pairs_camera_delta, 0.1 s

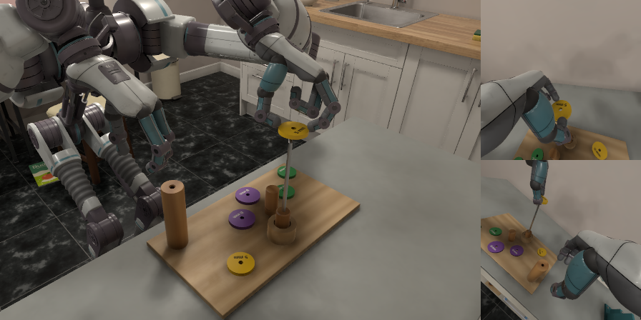R -174 -12 657, -1 84 55, 84 30 -45, 60, tips 21 18 153, 34 98 155, 9 98 154. L 94 -54 677, -7 98 20, -98 -11 19, 28, tips 24 -26 134, 25 -91 136, 9 -56 79. Camera 1411, 2 -84 -55

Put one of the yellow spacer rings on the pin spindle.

R: position x=+0 y=+0 z=+0 grip=+1 thumb thumb_x=+0 thumb_y=-1 thumb_z=+0 index index_x=+0 index_y=+0 index_z=+0 middle middle_x=+0 middle_y=+0 middle_z=+0 | L: position x=-3 y=+6 z=+6 grip=-15 thumb thumb_x=+0 thumb_y=-12 thumb_z=-3 index index_x=+2 index_y=+12 index_z=-4 middle middle_x=+0 middle_y=+0 middle_z=+1
